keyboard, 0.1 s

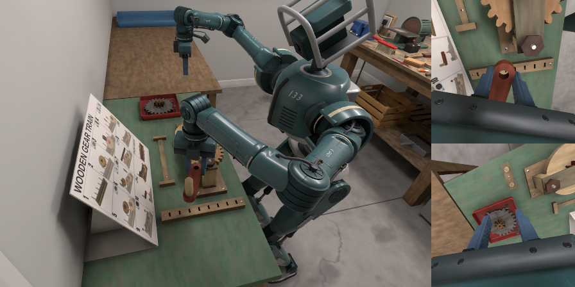R -106 473 1067, 0 100 0, 10 0 -99, 44. L -34 554 557, 0 100 0, 99 0 -13, 33. Base. Camera 694, 3 63 77, 100 -4 0

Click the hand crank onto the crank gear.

L> d4 r12 w23 q4 x11
